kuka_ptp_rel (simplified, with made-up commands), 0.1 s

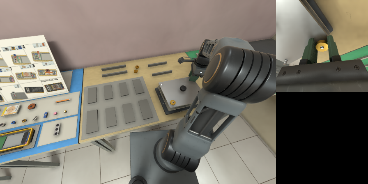R joints 28 13 105 0 62 -102, 432 -198 80, 0 0 -100, 96 -28 0, 27. Torso joints 385. Base. Head -4 54. Camera 13 162 548, 58 -4 -81, -7 -100 0

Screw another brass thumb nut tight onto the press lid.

PTP_REL {A1 -0.08, A2 0.02, A3 -0.02, A4 0.00, A5 0.04, A6 11.84}
GRIP(0.0)
